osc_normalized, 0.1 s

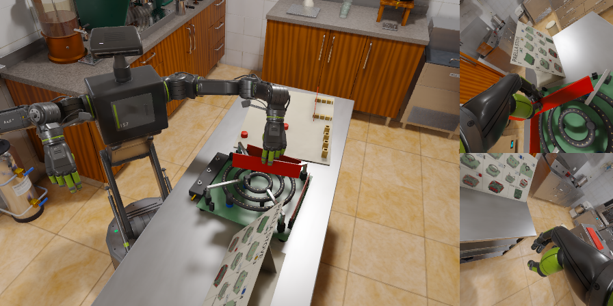R 441 -282 1167, 0 0 -100, 100 0 0, 24, tips 15 28 125, 23 66 125, 6 66 125, -10 40 66, -22 39 59. L 592 320 1141, 1 0 -100, -84 55 -1, 0, tips 15 -40 124, 25 -51 125, 6 -54 125, -10 -42 56, -22 -42 51. Base. Camera 1311 -244 1948, -66 38 -65, 48 88 3

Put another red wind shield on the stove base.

[0.000, 0.000, 0.000, 0.000, 0.000, 0.000, 0.50, 0.000, 0.000, 0.000, 0.000, 0.000, 0.000, 0.000, 0.000, 0.000, 0.000, 0.000, 0.000, 0.000, 0.000, 0.000, 0.056, -0.151, -0.030, 0.005, 0.007, -0.109, 1.00, 0.000, 0.000, 0.000, 0.000, 0.000, 0.000, 0.000, 0.000, 0.000, 0.000, 0.000, 0.000, 0.000, 0.000, 0.000, 0.000, 0.000, 0.000]
